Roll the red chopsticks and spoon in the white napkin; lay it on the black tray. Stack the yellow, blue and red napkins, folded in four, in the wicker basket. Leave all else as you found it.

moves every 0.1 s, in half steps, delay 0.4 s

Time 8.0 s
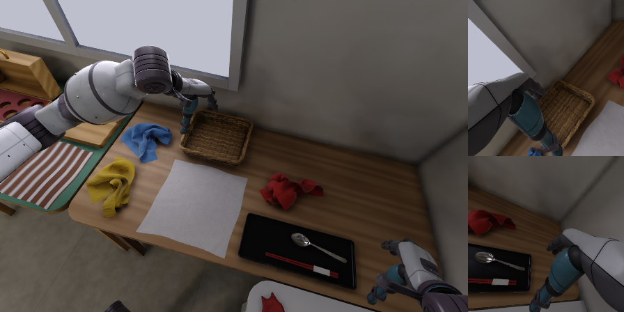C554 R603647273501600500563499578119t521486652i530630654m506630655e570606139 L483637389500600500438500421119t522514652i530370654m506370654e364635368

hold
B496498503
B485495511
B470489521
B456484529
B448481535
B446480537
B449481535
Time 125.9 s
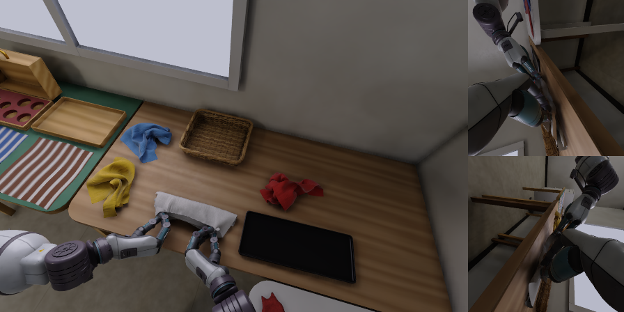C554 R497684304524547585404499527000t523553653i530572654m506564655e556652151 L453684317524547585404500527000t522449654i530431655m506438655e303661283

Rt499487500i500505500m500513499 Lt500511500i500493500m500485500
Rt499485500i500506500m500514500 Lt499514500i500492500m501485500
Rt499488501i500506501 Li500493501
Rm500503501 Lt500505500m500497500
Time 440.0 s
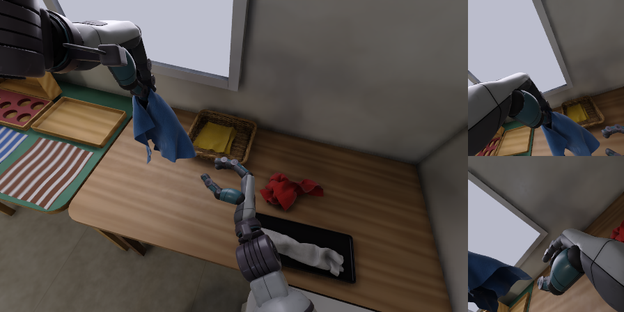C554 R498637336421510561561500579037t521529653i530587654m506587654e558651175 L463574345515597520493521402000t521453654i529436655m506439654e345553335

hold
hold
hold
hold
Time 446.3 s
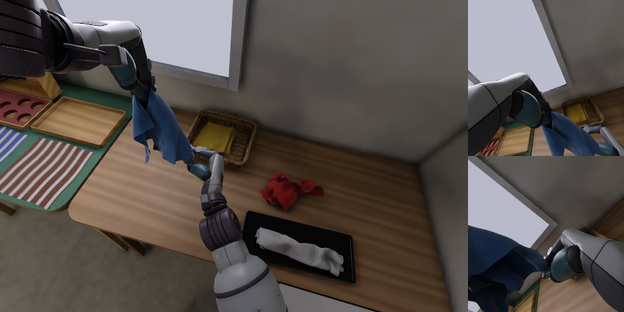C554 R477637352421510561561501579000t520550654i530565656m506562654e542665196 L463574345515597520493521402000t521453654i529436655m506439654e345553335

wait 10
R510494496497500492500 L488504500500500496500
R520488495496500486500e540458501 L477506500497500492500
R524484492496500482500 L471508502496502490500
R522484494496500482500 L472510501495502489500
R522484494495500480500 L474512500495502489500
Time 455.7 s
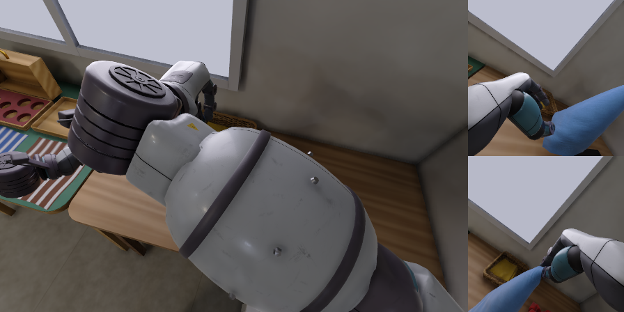C554 R491582337520593531525464590000t520550654i530565656m505562654e564572230 L439636344593533487486500401042t521473653i530410655m506411655e277598297

hold
hold
hold
hold
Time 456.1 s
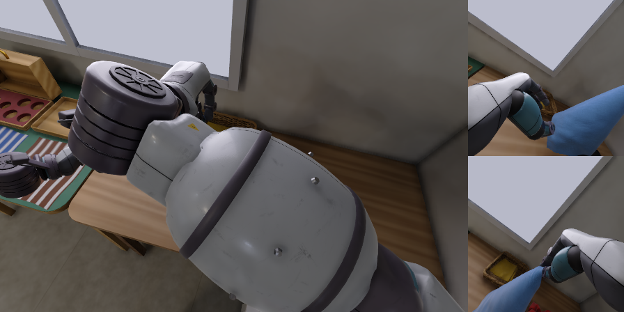C554 R491582337520593531525464590000t520550654i530565656m505562654e564572230 L439636344593533487486500401042t521473653i530410655m506411655e277598297

hold
hold
hold
hold
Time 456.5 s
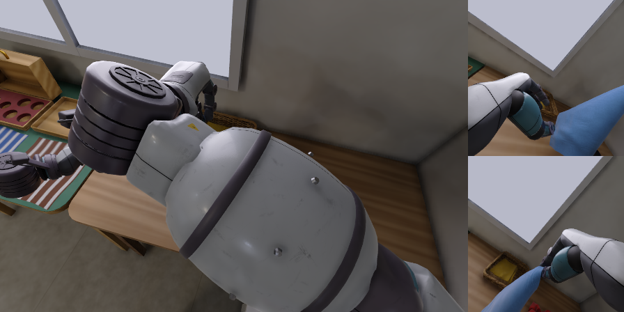C554 R491582337520593531525464590000t520550654i530565656m505562654e564572230 L439636344593533487486500401042t521473653i530410655m506411655e277598297

hold
hold
hold
hold
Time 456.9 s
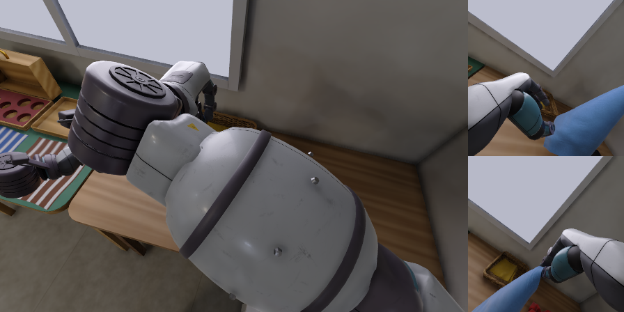C554 R491582337520593531525464590000t520550654i530565656m505562654e564572230 L439636344593533487486500401042t521473653i530410655m506411655e277598297

hold
hold
hold
hold
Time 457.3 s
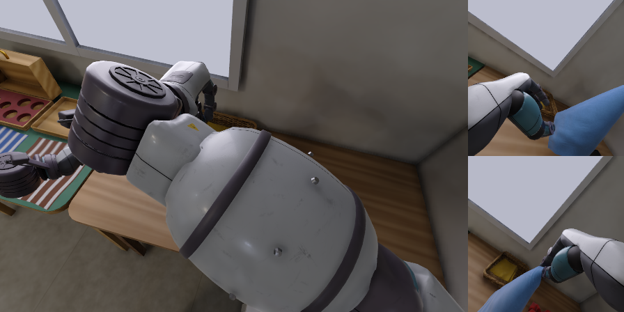C554 R491582337520593531525464590000t520550654i530565656m505562654e564572230 L439636344593533487486500401042t521473653i530410655m506411655e277598297

hold
hold
hold
hold
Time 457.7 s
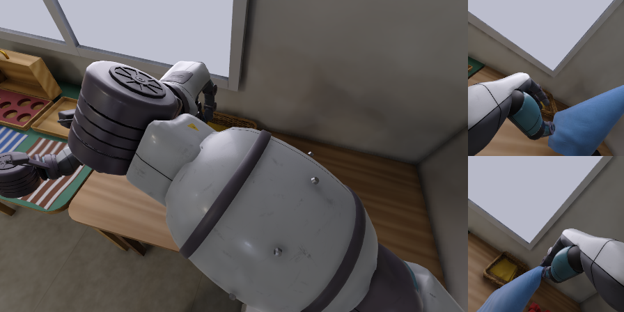C554 R491582337520593531525464590000t520550654i530565656m505562654e564572230 L439636344593533487486500401042t521473653i530410655m506411655e277598297

hold
hold
hold
hold
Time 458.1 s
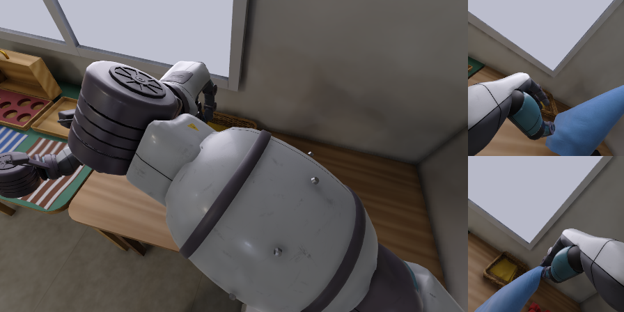C554 R491582337520593531525464590000t520550654i530565656m505562654e564572230 L439636344593533487486500401042t521473653i530410655m506411655e277598297

hold
hold
hold
hold
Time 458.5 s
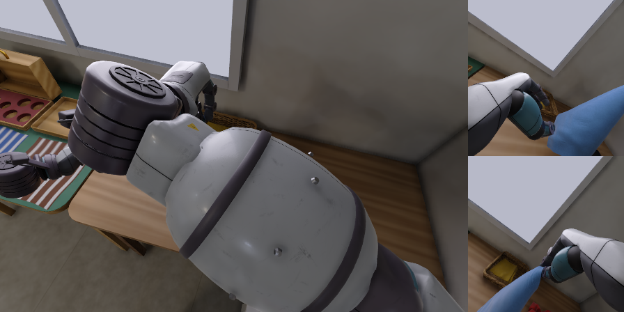C554 R491582337520593531525464590000t520550654i530565656m505562654e564572230 L439636344593533487486500401042t521473653i530410655m506411655e277598297

hold
hold
hold
hold
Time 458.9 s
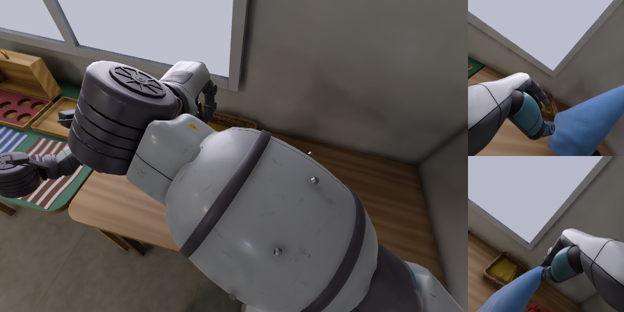C554 R491582337520593531525464590000t520550654i530565656m505562654e564572230 L439636344593533487486500401042t521473653i530410655m506411655e277598297

hold
hold
hold
hold
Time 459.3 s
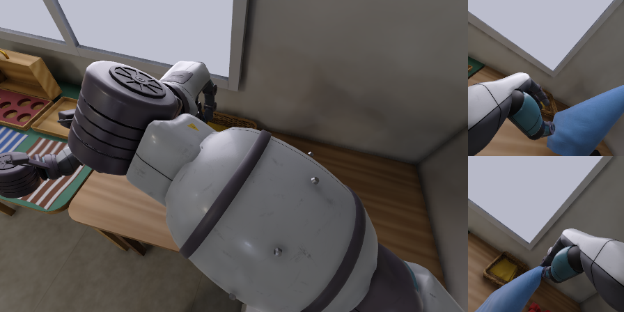C554 R491582337520593531525464590000t520550654i530565656m505562654e564572230 L439636344593533487486500401042t521473653i530410655m506411655e277598297

hold
hold
hold
hold
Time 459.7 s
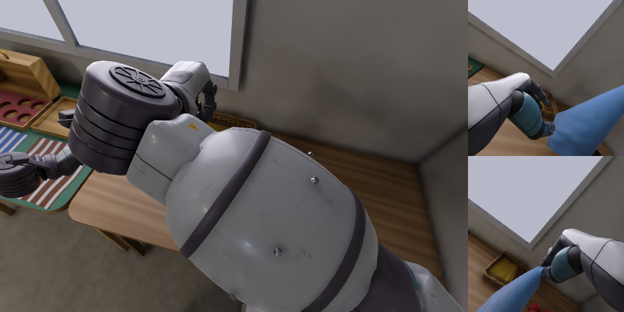C554 R491582337520593531525464590000t520550654i530565656m505562654e564572230 L439636344593533487486500401042t521473653i530410655m506411655e277598297

R500500500498492501500
R498498501498484501500
R501498502497482502500e514502477
R501498502498480504500
R500498500499480503500
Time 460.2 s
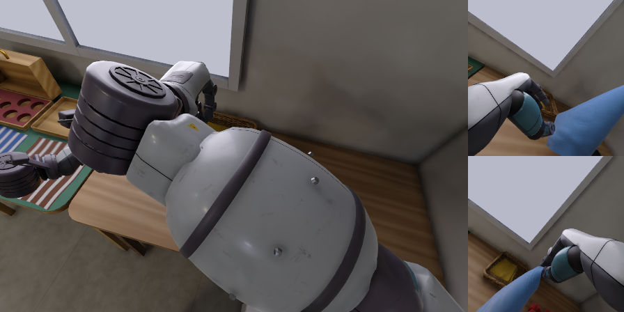C554 R491582337520593531525464590000t520550654i530565656m505562654e564572230 L439636344593533487486500401042t521473653i530410655m506411655e277598297

R500498500498480501500
R501496502498480501500
R501498502498480504500
R501498502498480504500
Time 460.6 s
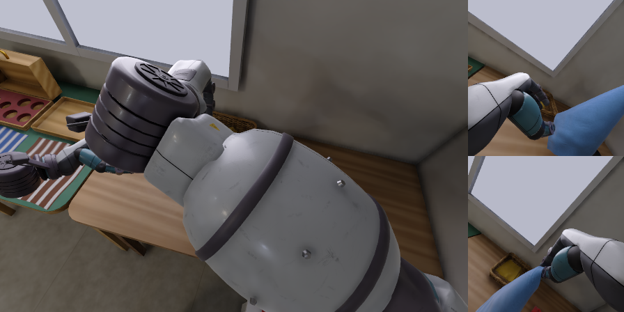C554 R490582337515594532514466593000t520550654i530564655m505562654e566573226 L439636344593533487486500401042t521473653i530410655m506411655e277597297

R501498502498478501500
R501498502498478501500
R501498502498478504500
R501498502498476504500e507502484
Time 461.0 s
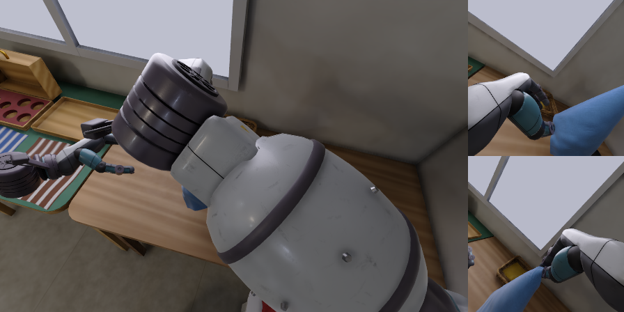C554 R490582337509594532501467595000t520550654i530564655m505562654e568575223 L439636344593533487486500401042t521473653i530410655m506411655e277598297

R501498502498476504500
R501498502498476504500
R499498503497474502500
R500498504498474501500
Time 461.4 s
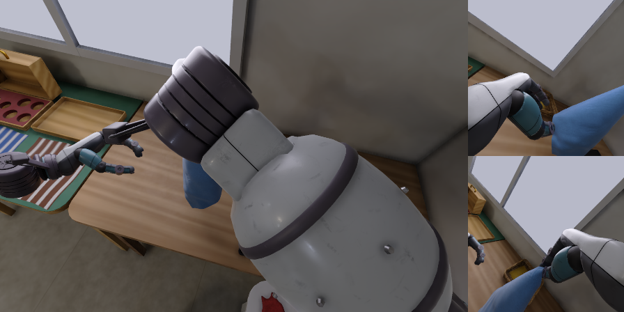C554 R490581337503595532486469594000t519550654i530564655m505562654e569577220 L439636344593533487486500401042t521473653i530410655m506411655e277598297

R499498503499474503500
R499498503498474504500
R501498502497474502500
R499498503497472502500
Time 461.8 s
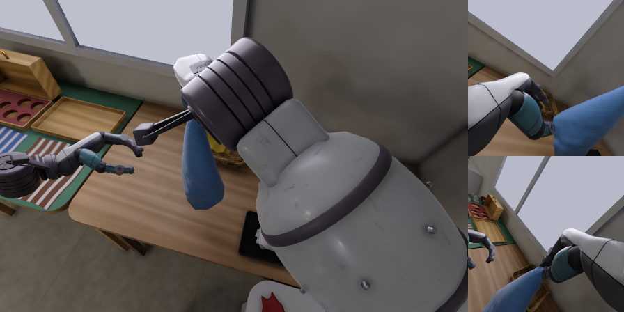C554 R490581338496595530470470591000t519551654i530564655m505562654e570578218 L439636344593533487487500401042t521473653i530410655m506411655e277597297

R500498504497472502500
R500498504497472502500
R499498503497472502500
R499498503499472503500e492510517
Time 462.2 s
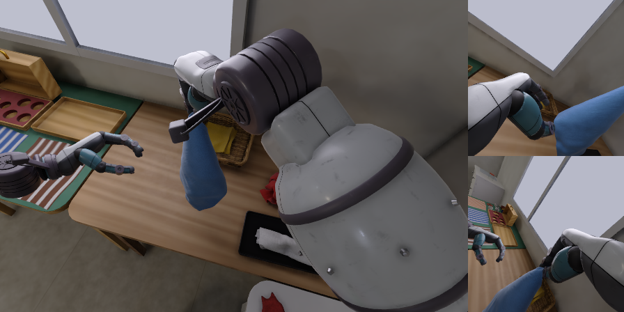C554 R490580338489596527453471584000t519551654i530563655m505563654e570581218 L439636344593533487487500401042t521473653i530410655m506411655e277597297

R499500503501474502500
R501498502502484499500
R500500500500494500500
hold
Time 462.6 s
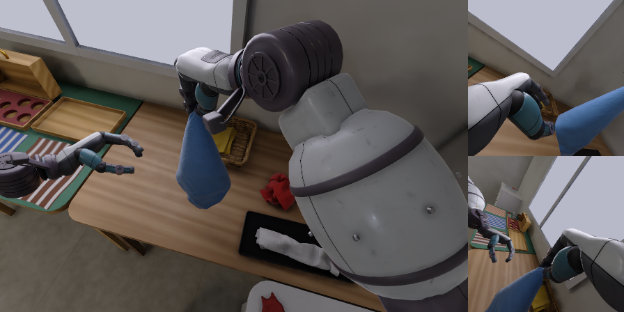C554 R489580339483596522438472573000t518551654i530563655m505563654e568584222 L439636344593533487487500401042t521473653i530410655m506411655e277597297

hold
R498498501503490498500
R498498501506478499500
R498500501508474497500
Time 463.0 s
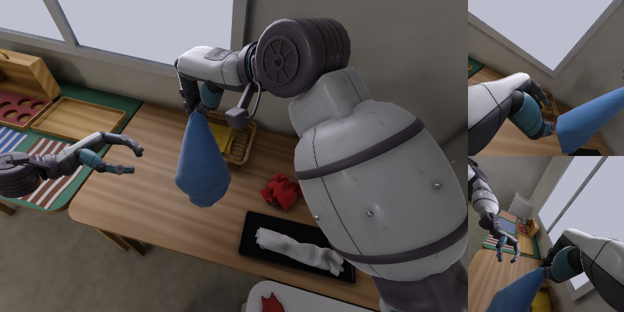C554 R489580339480596521429471564000t518551654i530563655m505563654e567586224 L439636344593533487487500401042t521473653i530410655m506411655e277597297

R499502503508474497500
R499498503508474497500
R498498501508474497500
R498498501508474497500
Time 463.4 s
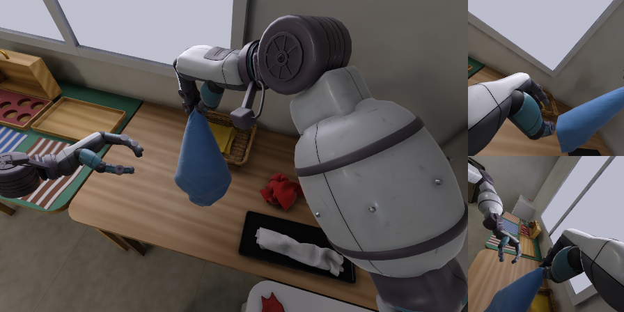C554 R489579339479595522424470558000t518551654i530563655m505563654e566587226 L439636344593533487487500401042t521473653i530410655m506411655e277597297

R498500501509474499500e488506519
R499500503507476500500
R501498502506476499500
R499498503508476497500
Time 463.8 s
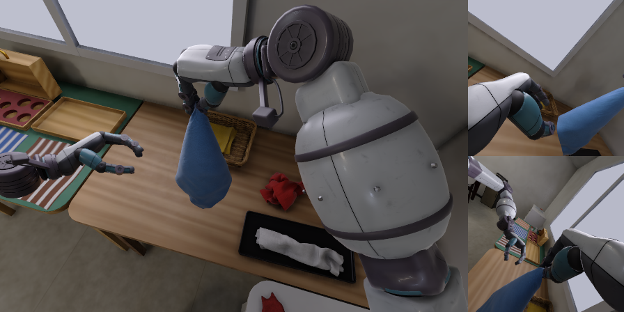C554 R489579339477594523414469541000t518551654i530562655m505563654e564590230 L439636344593533487487500401042t521473653i530410655m506411655e277597297

R497500502508476497500
R498500501505478497500
R498500501505478497500
R498498501508480497500
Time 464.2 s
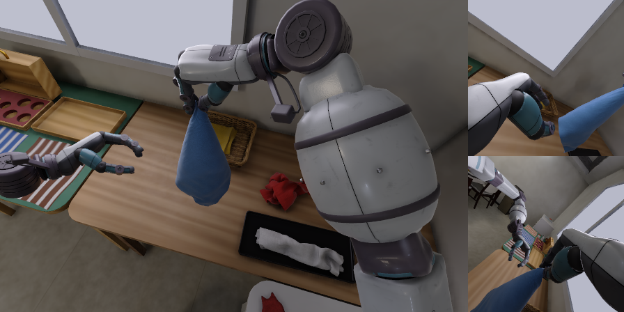C554 R488579340473593524408467523000t517551654i530562655m505563654e561592234 L439636344593533487487500401042t521473653i530410655m506411655e277597297

R499500503506480499500
R498500501506480499500
R499500503505480497500e487492517
R500500500505480497500
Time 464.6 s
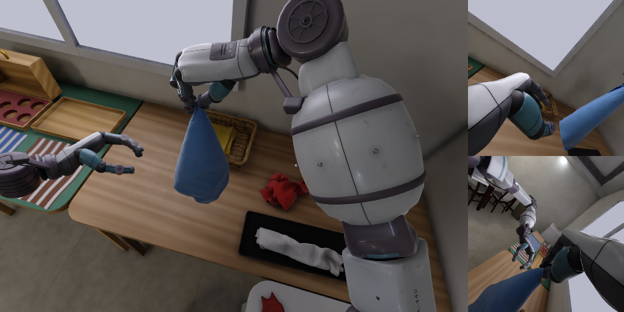C554 R488579340470592525405468505000t517551653i530562655m505563654e558593239 L439636344593533487487500401042t521473653i530410655m506411655e277597297

R500498500506480499500
R498500501506482499500
R499498503506482499500
R498498501505482497500
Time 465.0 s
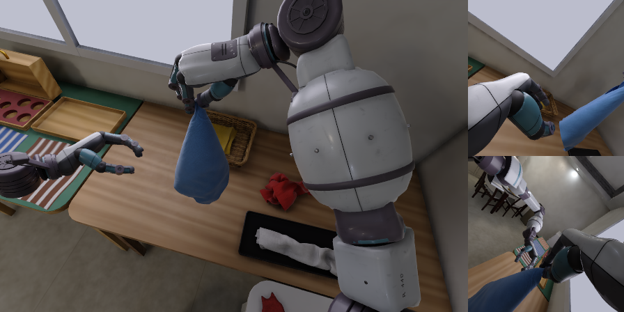C554 R488579340468591525405470490000t517551653i530562655m505563654e555593243 L439636344593533487487500401042t521473653i530410655m506411655e277598297

R499500503503484498500
R498500501502490499500
R500500500502496499500
hold
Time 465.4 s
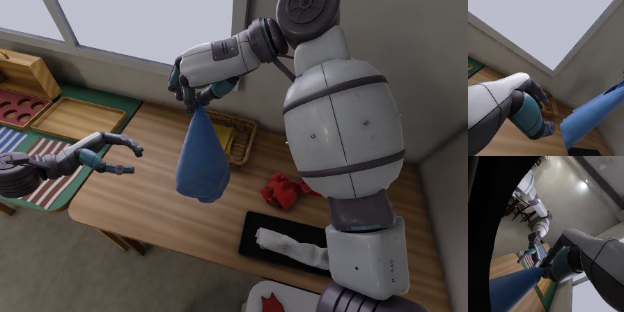C554 R487579340465591524407471475000t517551653i530561655m505563654e552592246 L439636344593533487487500401042t521473653i530410655m506411655e277598297

hold
hold
hold
hold
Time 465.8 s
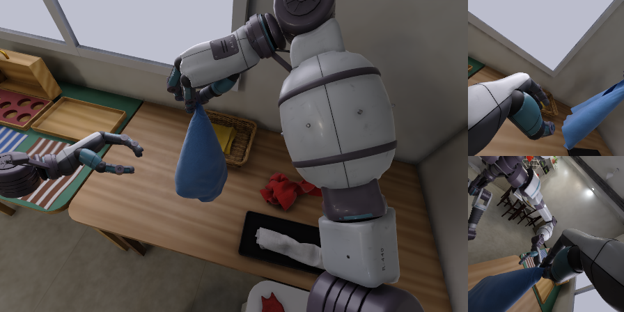C554 R487579341464590524409473467000t517551653i530561655m505563654e550591249 L439636344593533487487500401042t521473653i530410655m506411655e277598297

hold
hold
hold
hold
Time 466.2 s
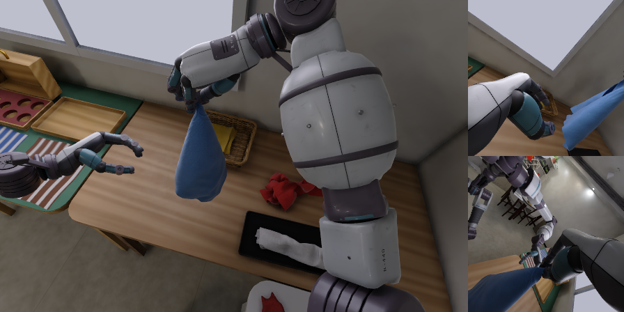C554 R487579341465590524409473467000t517551653i530561655m505563654e550591249 L439636344593533487487500401042t521473653i530410655m506411655e277598297

hold
hold
hold
hold
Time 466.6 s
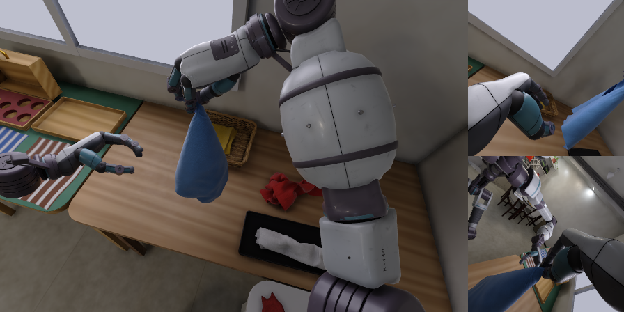C554 R487579340465590524409473467000t517551653i530561655m505563654e550591249 L439636344593533487486500401042t521473653i530410655m506411655e277598297

hold
hold
hold
hold
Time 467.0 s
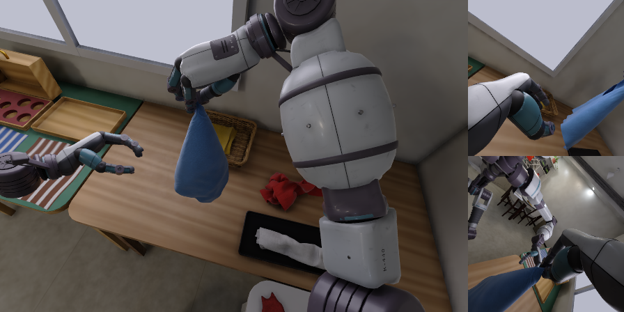C554 R487579341465590524409473467000t517551653i530561655m505563654e550591249 L439636344593533487486500401042t521473653i530410655m506411655e277598297

hold
hold
hold
hold
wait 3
